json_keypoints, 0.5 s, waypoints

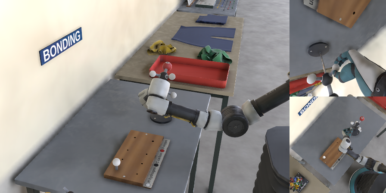R 615 -335 137, -9 -97 -24, 67 12 -74, 19, tips 15 33 123, 24 67 126, 6 67 125, -10 43 56, -22 41 51. Base. Camera 433 909 823, 16 -86 -48, -98 -19 2
{"arm": {"points": [625.9, -218.9, 165.8, 601.6, -337.2, 151.6, 627.9, -332.6, 122.6], "thumb": [15.1, 32.7, 123.0], "index": [24.2, 67.5, 126.0], "middle": [5.5, 66.8, 125.1], "ring": [-9.8, 42.9, 56.0], "little": [-21.7, 41.4, 50.9]}, "base": [0.0, 0.0, 0.000]}

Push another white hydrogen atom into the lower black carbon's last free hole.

{"arm": {"points": [617.0, -230.8, 173.1, 596.1, -348.2, 155.1, 612.5, -345.8, 137.0], "thumb": [19.1, 62.7, 109.9], "index": [21.2, 45.4, 119.0], "middle": [5.5, 48.8, 118.1], "ring": [-9.9, 43.0, 55.6], "little": [-21.2, 41.4, 50.6]}, "base": [0.0, -0.1, -0.001]}
